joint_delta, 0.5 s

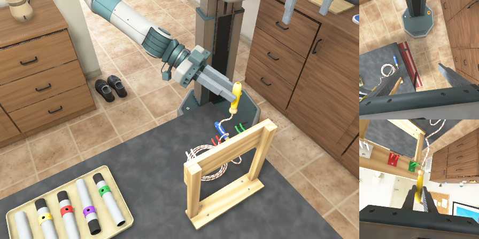R joints 108 80 -122 110 -39 12 123, 660 -369 345, 71 60 -36, -65 76 -1, 22. L joints 110 10 -85 95 111 -96 88, 520 -56 446, 0 0 -100, 0 100 0, 128. Torso joints 775. Camera 1127 -698 881, -61 22 -76, 36 93 -2

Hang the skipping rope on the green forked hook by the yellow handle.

R392448585435583500417490
